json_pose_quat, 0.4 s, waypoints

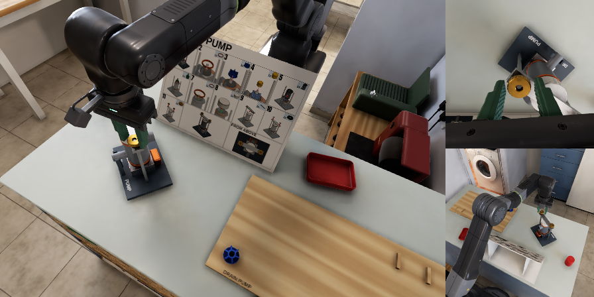R 734 -145 204, 0 0 -100, 11 -99 0, 37. Base. Camera 962 153 646, -55 -22 -80, -48 88 9
{"arm": {"position": [0.734, -0.145, 0.204], "rotation": [0.001, -0.998, -0.057, 0.002], "gripper": 0.037}, "base": [0.000, 0.000, 0.000]}

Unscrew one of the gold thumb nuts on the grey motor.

{"arm": {"position": [0.734, -0.144, 0.204], "rotation": [0.001, -0.998, -0.057, 0.003], "gripper": 0.022}}
